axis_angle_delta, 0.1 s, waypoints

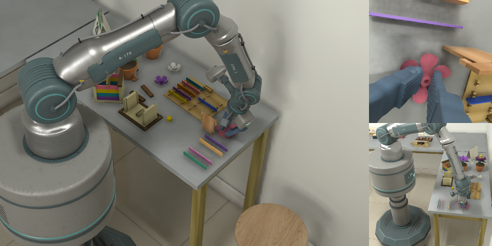R 590 -46 660, -1 32 -95, -5 95 32, 13. Camera -303 -1030 2058, 41 56 -72, 82 -57 3

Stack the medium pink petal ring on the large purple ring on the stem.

position: -0.1 2.4 3.5; rotation: 0.64 0.15 0.76 0.7; gripper: 1.1
